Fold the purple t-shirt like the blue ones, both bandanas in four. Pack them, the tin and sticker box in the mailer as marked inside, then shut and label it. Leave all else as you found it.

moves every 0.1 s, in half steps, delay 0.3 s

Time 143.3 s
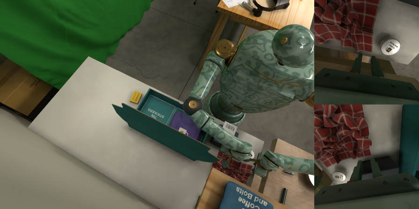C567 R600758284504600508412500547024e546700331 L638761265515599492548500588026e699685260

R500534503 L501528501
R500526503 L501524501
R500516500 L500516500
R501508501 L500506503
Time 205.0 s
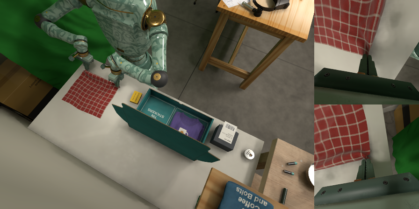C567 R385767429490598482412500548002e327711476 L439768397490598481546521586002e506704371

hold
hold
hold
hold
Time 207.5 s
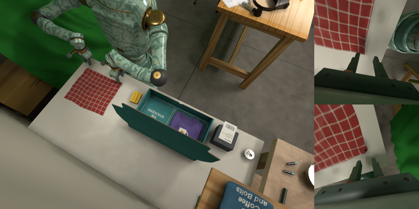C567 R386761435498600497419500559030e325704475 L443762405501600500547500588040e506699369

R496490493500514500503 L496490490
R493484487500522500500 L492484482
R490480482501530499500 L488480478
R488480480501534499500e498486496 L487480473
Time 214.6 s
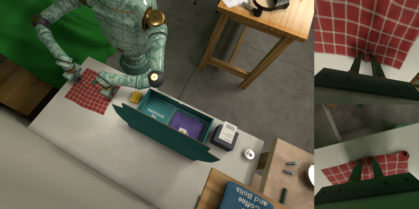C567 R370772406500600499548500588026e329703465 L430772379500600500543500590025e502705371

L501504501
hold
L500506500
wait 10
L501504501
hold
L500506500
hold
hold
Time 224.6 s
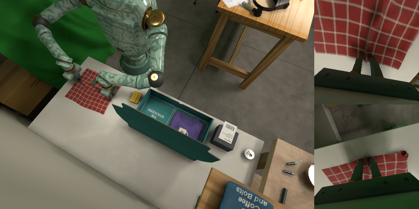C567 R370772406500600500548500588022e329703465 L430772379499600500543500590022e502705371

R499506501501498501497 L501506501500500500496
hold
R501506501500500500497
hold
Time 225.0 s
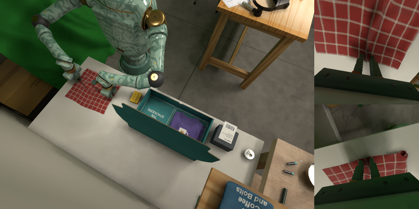C567 R370772406500600499548500588018e329703465 L430772379500600500543500590018e502705371

hold
hold
R499506501503500500497 L500506500500500500497
R499506501503500500509
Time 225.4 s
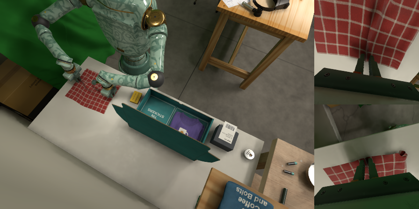C567 R370772406500600499547501588012e329703465 L430772379500600500543500590014e502705371

R499506501500500500500 L501506501500500500497
hold
R501508501500500500497
hold
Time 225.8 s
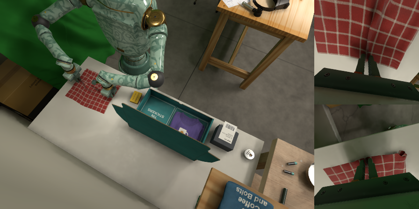C567 R370772406500600500547500588011e330703465 L430772379499600500543501590008e502705371

R500506503
L500506500501500499500
R499506501500500500497 L500506500501500499497
hold
R500506500503500500505
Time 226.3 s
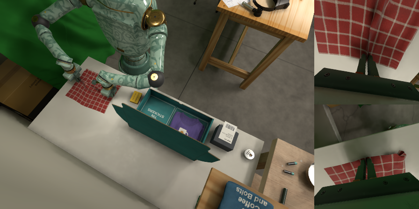C567 R370772406500600499547500588007e329703465 L430772379499600500543501590008e502705371

L501506501500500500505
R499506501500500500495 L501506501500500500495
hold
hold
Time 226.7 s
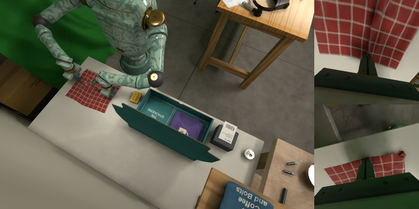C567 R370772406500600500547500588002e330703465 L430772379500600500543500590002e501705371

hold
hold
hold
R499508501
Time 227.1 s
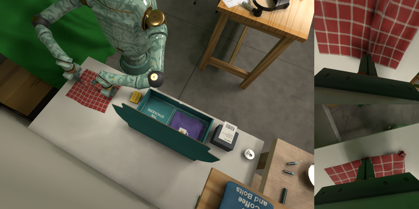C567 R370772406500600500547500588002e329703465 L430772379500600500543500590002e501705371

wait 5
R499498501 L500498500
R499488501 L501488499
R500472500 L501472499500502500500
R501460501 L500460500
R500456503 L500456497501502499500
R500454500 L498454493501502499500
R499452499 L496452493500502500500
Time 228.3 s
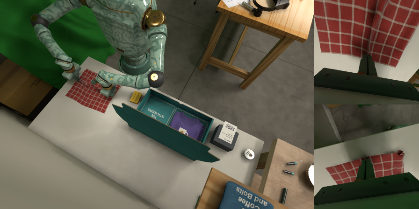C567 R370769406500600500547500588002e329702465 L430769379500600500543500590002e502703370

R497450497499500501500 L496450493499502501500
R496450493 L496450490497502500500
R496450490499500501500 L494450486497502500500
R493450487499500501500 L491450486499502501500
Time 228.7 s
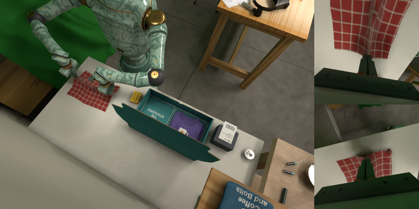C567 R370759406500600500547500588002e327696465 L430759378500600500545500589002e502697369

R493452485499500501500 L491452483497502503500
R491456483497500503500 L491456480
R491458483 L490460479497502500500
R491464483497500500500 L488464480496502502500
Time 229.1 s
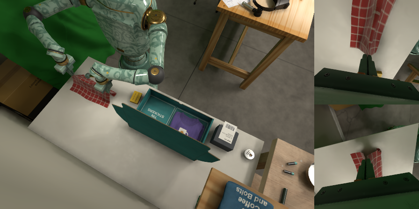C567 R369748404499600498547502588002e327689464 L428748375499600498546502589002e501690368

R488470480496500502500 L488468478496502502500
R487474476494500503500 L487474473496502502500
R485478472494500503500 L484478468494500503500
R482480466494500503500 L481482465493500504500
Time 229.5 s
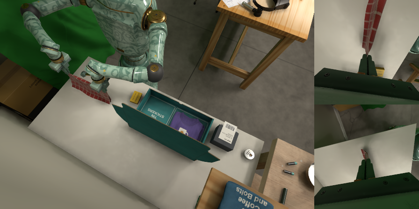C567 R367739401498600497547504588002e327683463 L426739370498600496547504588002e500684368

R479482464493500504500 L479482461493500504500
R479486461493500504500 L476484458494500503500
R481490462494500503500 L478488459494500503500
R484494471496500502500 L484494468494500503500
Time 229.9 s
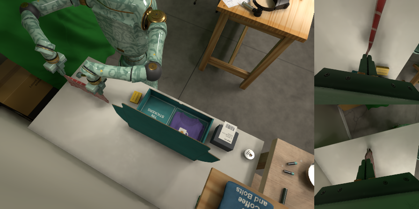C567 R363733394496600493547508588002e329681461 L422734363496600492547508588002e497682368

R490496479496500502500 L490496479
R494496489 L496498490
R499498499
hold
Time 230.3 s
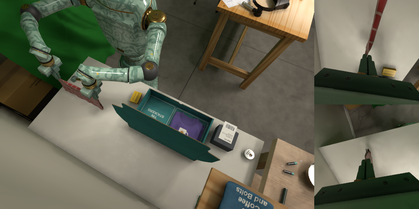C567 R359731386494599489547512587002e331681458 L417732355494599489547512587002e493682368

hold
L500498500
hold
hold
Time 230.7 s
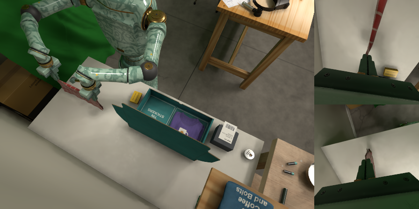C567 R358731385494599488547514587002e331681457 L417732353494599489547513587002e492682368

hold
hold
hold
hold
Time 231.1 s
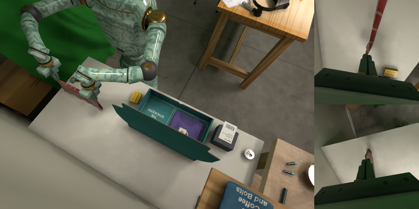C567 R358731385494599488547513587002e331681457 L417731353494599489547513587002e492682368

hold
hold
hold
hold
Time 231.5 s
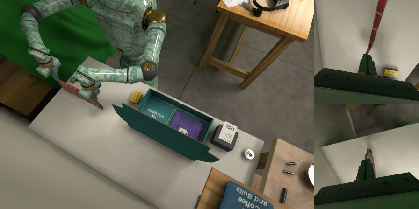C567 R358731385494599488547513587002e331681457 L417731353494599489547513587002e492682368

hold
R501506501499500501500 L501506501499500501500
R501514501 L500514503496500502500
R502524504496500502500 L503522506494500503500
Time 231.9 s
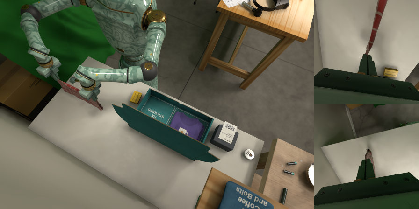C567 R358731385494599488547513587002e331681457 L417731353494599489547513587002e492682368

R503530508494500503500 L504528507493498504500
R507530513493500504500 L506530511493498504500
R509530517493500504500 L509530517494500503500
R512530522494500503500 L512528522494500503500
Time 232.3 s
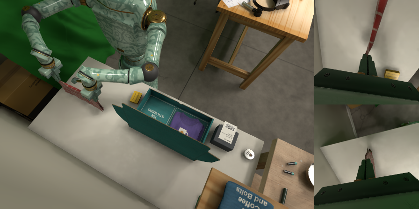C567 R358735385493599486547516587002e331683458 L417735354492599485547517587002e493684368

R515526525494500503500 L513528527494500503500
R513526527494500503500 L513526527494500503500
R513526527494500503500 L515526525494500503500
R513526527494500503500 L515526525494500503500
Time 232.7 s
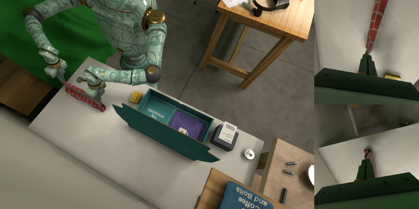C567 R361742389490598481546521586002e329688461 L419742358490598481546522586002e497688368

R515524525494500503500 L513526527494500503500
R515524525494500503500 L513526527494500503500
R513524527494500503500 L513524527494500503500
R515524528494500503500 L513524527494500503500
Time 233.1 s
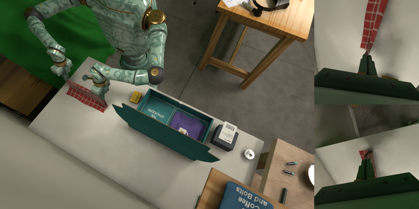C567 R364749395487596477546527585002e326692466 L422749364487596476545527585002e502693368

R515524528494500503500 L515524528494500503500
R516522526494498503500 L515522528496500502500
R515524528496498502500 L515524528496500502500
R515524528496500502500 L515524528496500502500
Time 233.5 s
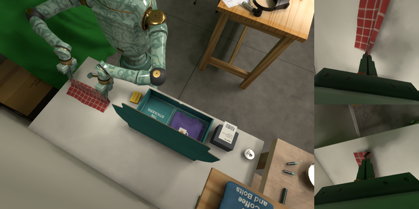C567 R367754400485595473545531584002e326695468 L425754369485595472544531584002e504696369

R515524528 L515524528496500502500
R515522528499500501500 L516522526
R516522529499500501500 L515522528499500501500
R516522529497500503500 L516524529
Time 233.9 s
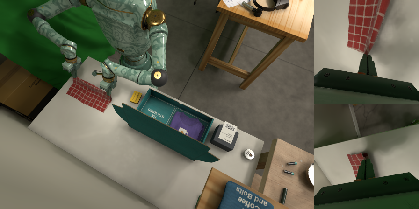C567 R370759406484594470544534583002e325698471 L428760375484594469544535583002e506699370

R516522529 L516522529497500500500
R516520529499500501500 L516520529496500502500
R515516531497500500500 L515518531
R515514531 L515514531
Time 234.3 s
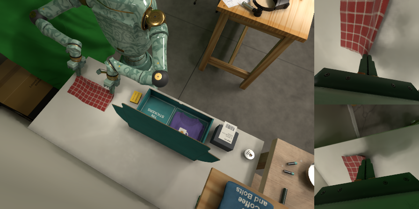C567 R373764413483593468544536582002e325702473 L432765381483593468544536582002e507703371

R516512529 L516510529
R513508524 L513508524
R509504517 L509506517
R504502510
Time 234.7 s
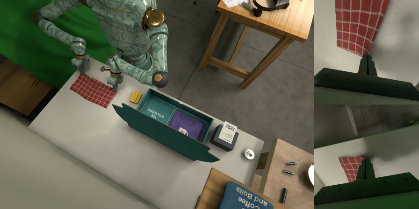C567 R377768419482593467544537582002e325705475 L435768388482593467543538582002e508707372

hold
hold
L501498501
hold
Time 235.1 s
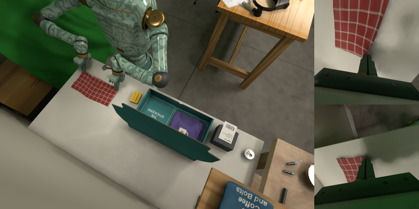C567 R378769422482593467544537582002e326707476 L436770391482593467543538582002e508708372

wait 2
R501498501503500500510 L501500501501500499510
R503498503504500498509 L503498503504502498509
R501498501504500498500 L502498504506502497500
R501498501506500497505 L502498504506500497505
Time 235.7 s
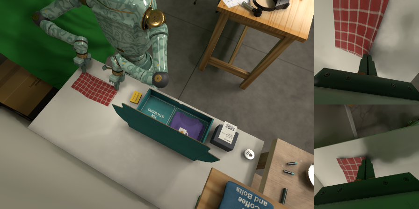C567 R378769422482593468544537582002e326707476 L437770391483593467543537582002e508708372

R503498503506500497500 L502498504506500497500
R503498506506500497505 L504498504506500497507
R504494510507500496500 L506492511507500496500
R507486515510498496504 L508486518511498494510
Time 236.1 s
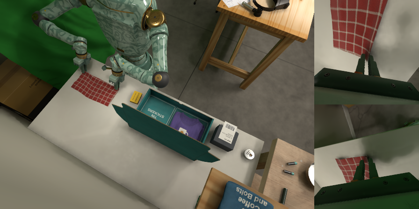C567 R379769423484595472545532584016e326706475 L437769392485595471545532583011e508707372

R507476510513490495500 L503476517513490495500
R504468501513480498503 L499470510513480498504
R503464491511472500500 L495466509513472501500
R501462484511468500504 L490466510511468503504
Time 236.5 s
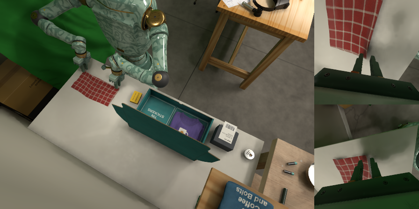C567 R380766425488597478543525587022e325703474 L438766394489597478543525587021e507704371

R501468479511468500500 L488470510510468501500
R499476477510468501500 L488478510510468501500
R499486475510468501500 L486488509510468501500
R502494474508468500503 L485494510507466501503e479498499
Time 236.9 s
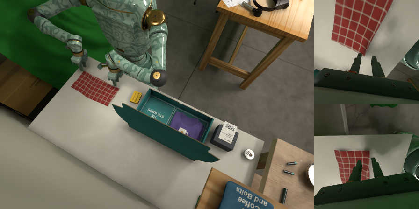C567 R380758422492599485521517596029e325697471 L436759396492598484522517596029e504699369

R504500473506466500500 L483498512504466501500
R504500473504466498500 L482500510503466503500
R506500470504466498500 L480500509503468503500
R511500469504466498500 L480498509504468501500
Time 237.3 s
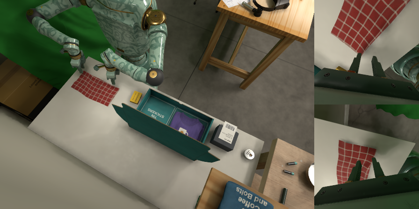C567 R380757417495599489500511599032e326696468 L433758398494599488499512599032e500697369

R511500466504466498500 L479498508504466501500
R509500464504466498504 L478500509503466503504
R510500463504468498500 L475500509503468503500
R515500461504468498500 L473500511503468503500
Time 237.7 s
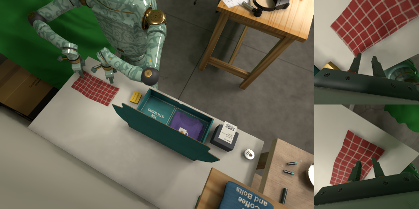C567 R382757410498600492473507596032e329697464 L429758400496599489474509596032e494696369

R515502459503466500500 L472500509504466501500
R516502457503466500500 L472500509504466501500
R516502454506466500500 L471500511503468503500
R517502453506466500503 L468500511503468503503e473506508
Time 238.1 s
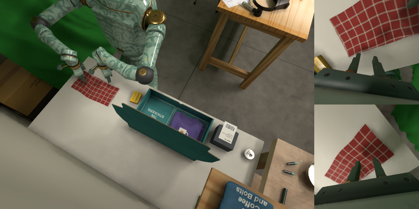C567 R385757401501600496450504586036e333699457 L423758402497600491450506586036e488695370

R519502451504468498500 L466502509504466504500e472506509
R519504449503468500500 L466502509504466504500e472500509
R519504449503468500500 L466500509503468503500e469498509
R519504451501470499500 L468500511503472503500
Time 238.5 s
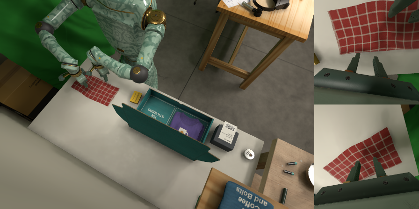C567 R389758389502600501427501568039e343701446 L415759404497600493427503568039e479694372

R515504461501476499500 L475502509501478501500
R511500474500484500500 L482500505501484501500
R505500489500492500500
hold
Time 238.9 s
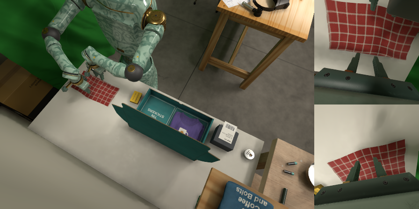C567 R392759380503600504414500552039e351702440 L409759406497600495415500552039e474694374

L501500501500500500500
hold
L499500501
R503504503 L499506501
R504512507 L499512501
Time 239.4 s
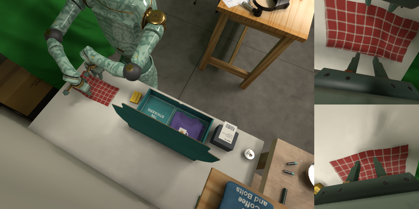C567 R393759377502600505412500547039e355702438 L407759406497600495412500548039e472694374

R506522511 L496522502
R506528514 L494530503
R504532510500502500500 L497534503
R503532506 L500534503
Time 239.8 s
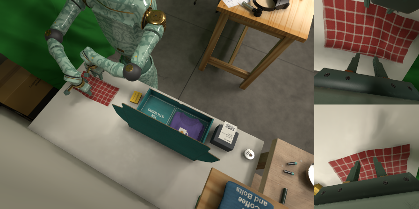C567 R394761378502600505412500547039e355703438 L407761406497600495412500548039e472695375

R503524503 L500526500
R503516503 L501518501
L501508501
hold
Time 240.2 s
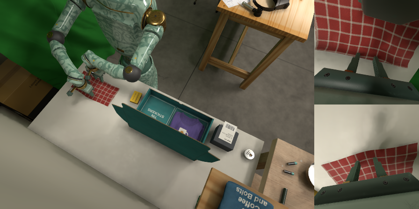C567 R395769380502600505412500548039e356708439 L406769407497600495412500548039e471701376

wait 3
R500500500 L500500500
R500504500 L500504500
R501506501 L500506500
R500506503 L501506501
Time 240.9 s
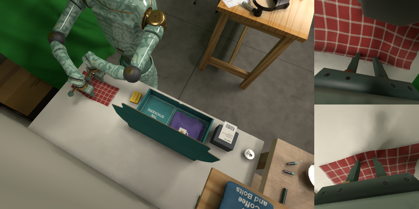C567 R395770380502600505412500548039e356709439 L406770407497600495412500548039e471702377

R500508503 L501506501
R501508501 L500506500
R501506501 L500506500
R501508501 L500508500
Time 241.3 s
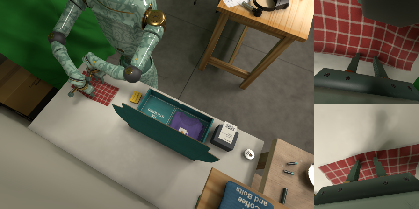C567 R395771380502600505412500548039e356709440 L406772407497600495412500548039e471702377

hold
L500506500
hold
hold
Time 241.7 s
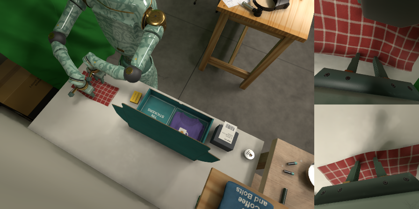C567 R395771380502600504412500548039e356710440 L406772407497600495412500548039e471703377

hold
R499506501
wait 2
R500506500500500500497 L500506500500498500497
hold
R499506501501500501500
hold
R499508501501500501497 L500504500500500500497
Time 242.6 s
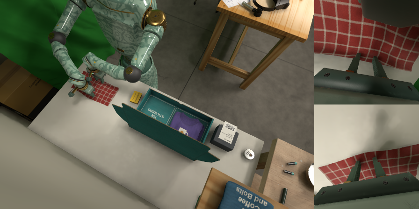C567 R395771380503600504412501548036e356710440 L406772407497600495412500547036e471703377

L500506500
hold
R499506501
hold
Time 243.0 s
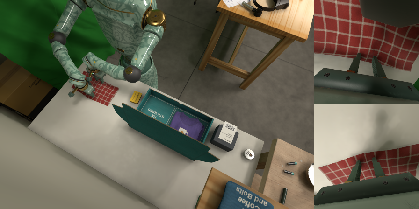C567 R395771380502600504412500548033e357710440 L406772407497600495412500547033e471703377

R499508501
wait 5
R499506501
hold
R499508501
hold
hold
L501508499
hold
L500506500
hold
hold
hold
R499506501
L501508499
R499508501
L500506500
hold
hold
hold
hold
L501508499
hold
L500506500
hold
hold
hold
R499506501 L501508499
hold
R499508501 L500506500
hold
hold
hold
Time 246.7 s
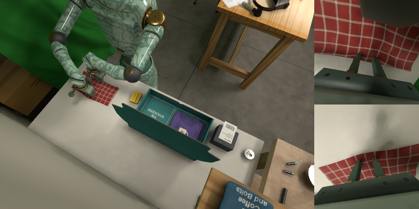C567 R395771380502600504412500548033e357710440 L406772407497600495412500547033e471703377

hold
L501508499
hold
L500506500
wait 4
R499506501500500500496 L501508499500500500496
hold
R499508501 L500506500
hold
R500508503501500501496 L501506499500500500496
